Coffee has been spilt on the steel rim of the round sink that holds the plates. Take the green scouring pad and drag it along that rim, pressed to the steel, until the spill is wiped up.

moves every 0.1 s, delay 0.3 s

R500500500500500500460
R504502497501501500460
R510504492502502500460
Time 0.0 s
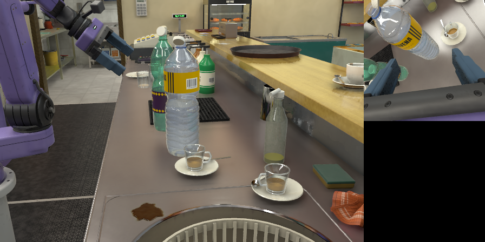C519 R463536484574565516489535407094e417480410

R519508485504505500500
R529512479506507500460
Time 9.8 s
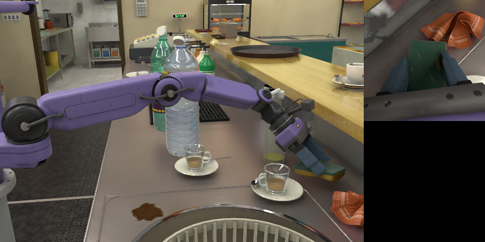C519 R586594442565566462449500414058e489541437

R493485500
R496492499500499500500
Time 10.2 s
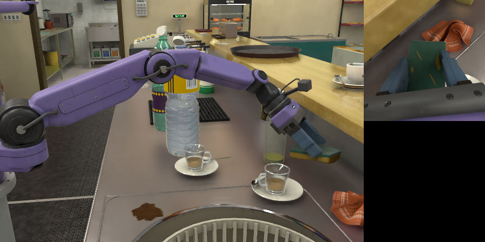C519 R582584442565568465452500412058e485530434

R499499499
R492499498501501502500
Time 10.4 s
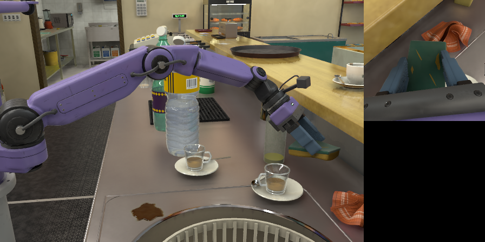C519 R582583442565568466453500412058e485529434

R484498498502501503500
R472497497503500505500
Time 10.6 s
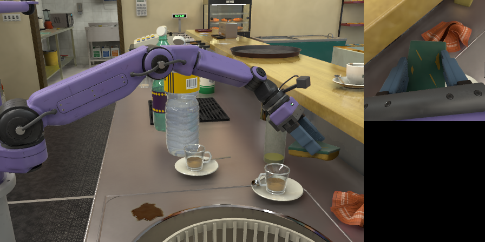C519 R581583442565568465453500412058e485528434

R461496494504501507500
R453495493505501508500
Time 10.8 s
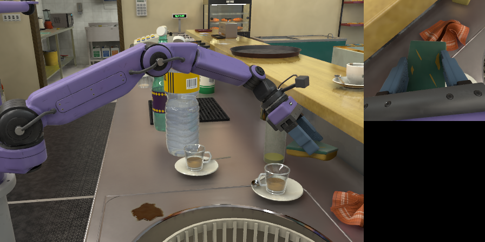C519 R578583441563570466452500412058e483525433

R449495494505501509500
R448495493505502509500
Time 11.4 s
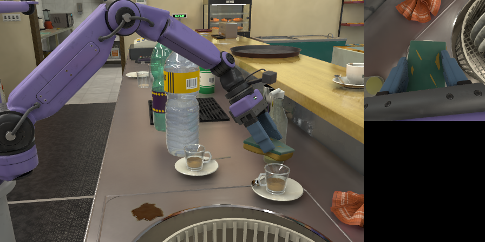C519 R547579437549583473450501413058e466502423

R449503494504501509500
R452510494503501507500
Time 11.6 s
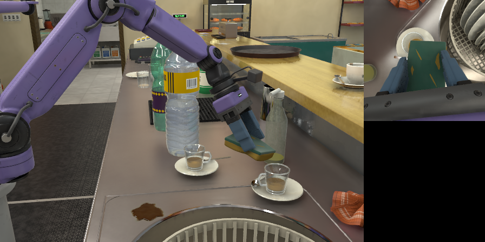C519 R536578435543587475449501414058e460496419

R456517495503501505500
R462524495502501504500
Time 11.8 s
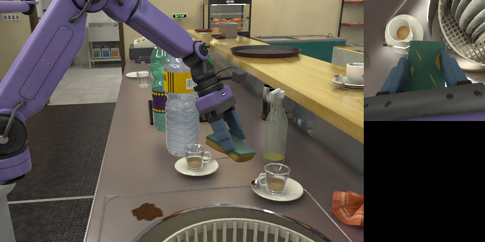C519 R524578433537590478449500414058e454492416

R466528496
R470531496
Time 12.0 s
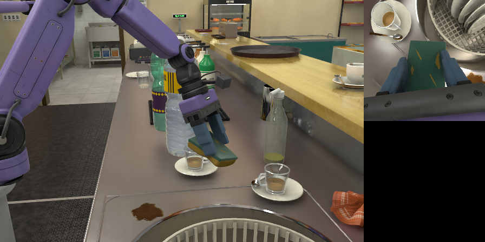C519 R515582432534592480448500414058e449490414

R473532497
R476532497
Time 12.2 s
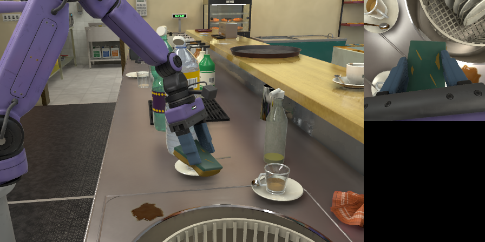C519 R509586431533592480448500415058e449489414

R479530498
R487525498
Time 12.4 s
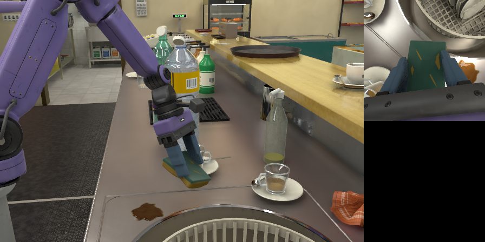C519 R501595430533592480448500415058e448490415

R495520499
R499516500
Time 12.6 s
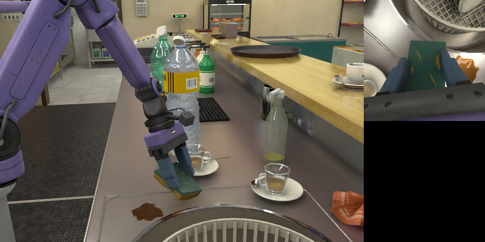C519 R496602430532592480448500415058e449493418

R500512500
R500507500
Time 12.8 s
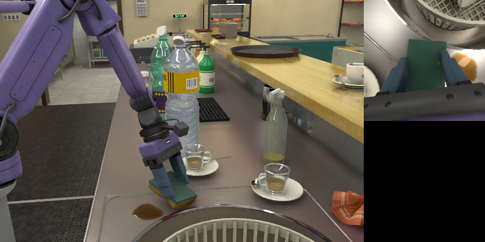C519 R495606429532592480448500415058e451495419

hold
R500502500501500501500
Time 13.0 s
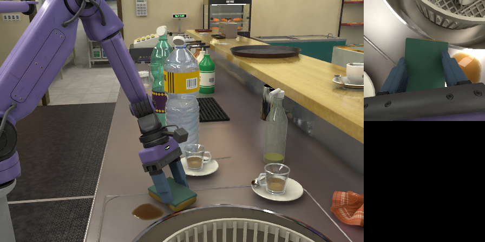C519 R495609430532592480448500415058e452497420

hold
hold
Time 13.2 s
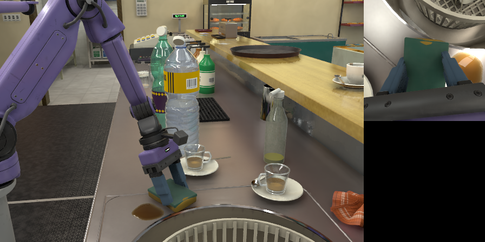C519 R495609430532592480448500415058e452497420

R495501495500500500500
R488501490
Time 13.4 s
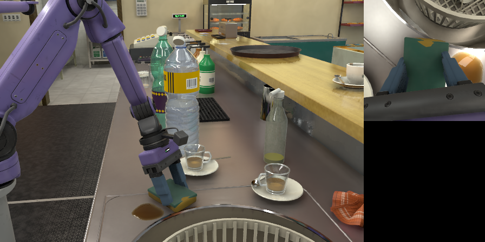C519 R495609430532593480448500415058e452497420

R483501486
R481501485e487498488
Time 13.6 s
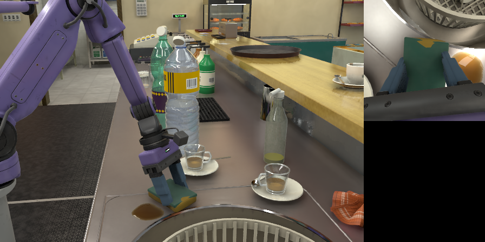C519 R494609429532593481448500415058e452497420

R481501484e487498489
R480501484e490496491
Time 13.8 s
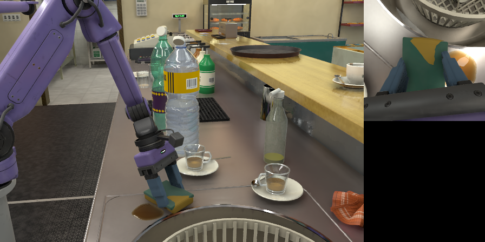C519 R491609426532593481448500415058e449496418

R480501484e492495493
R480501484e493495494
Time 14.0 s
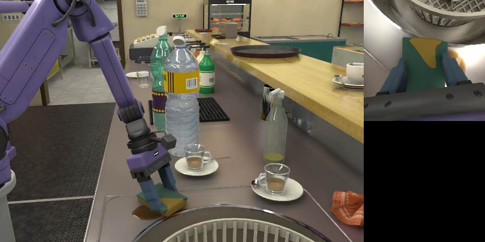C519 R487609423532593481448500415058e446495415

R481501483e493495493
R481501483e493496493
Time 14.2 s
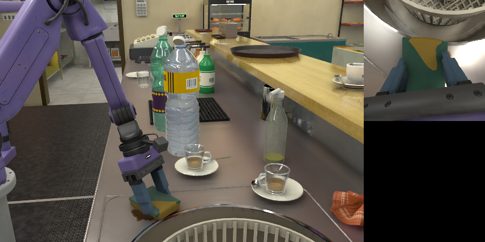C519 R482609420532593481448500415058e444494414

R481501484e493496494
R482501487e493497496
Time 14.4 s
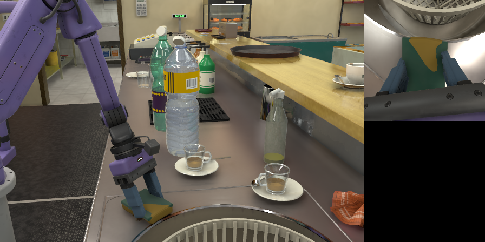C519 R478609416532593481448500415058e443493412

R486501497e495498502
R492501508
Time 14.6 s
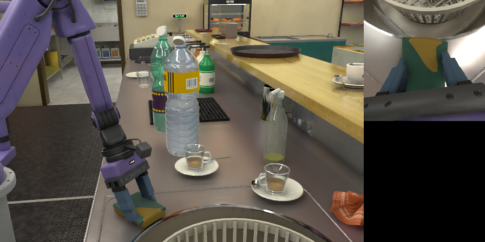C519 R474609413532593481448500415058e441492411

R503501515
R511501518
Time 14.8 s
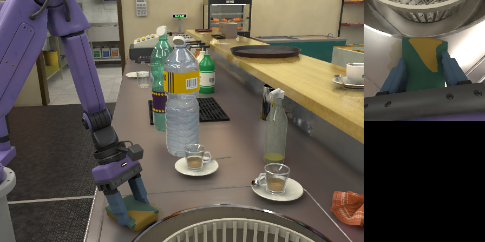C519 R471609412532593481448500415058e439491411

R516501519
R517501520
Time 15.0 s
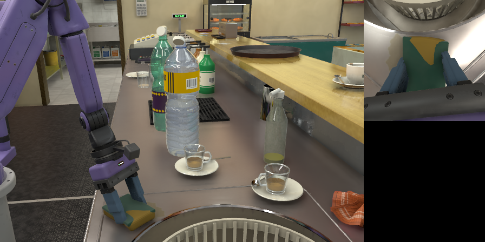C519 R471609415532593480448500415058e440492413

R517500520
R517500520
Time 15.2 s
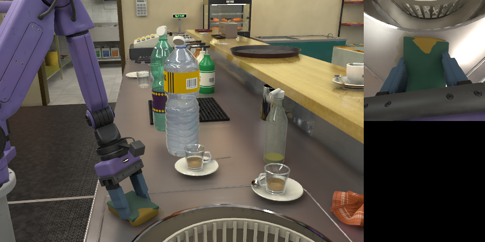C519 R474609419532593480448500415058e442492416

R517500519
R517501519
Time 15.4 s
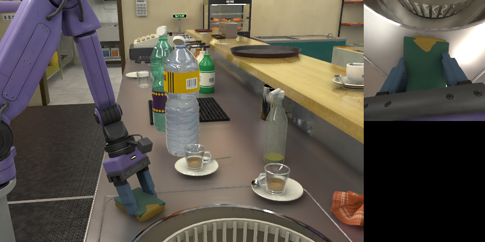C519 R478609423532593480448499415058e445493419

R518501520
R518500520
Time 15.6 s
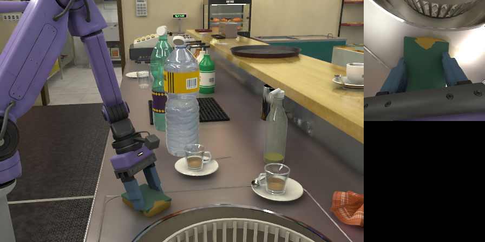C519 R481609427532593480447499415058e447493422

R517500520
R516500519
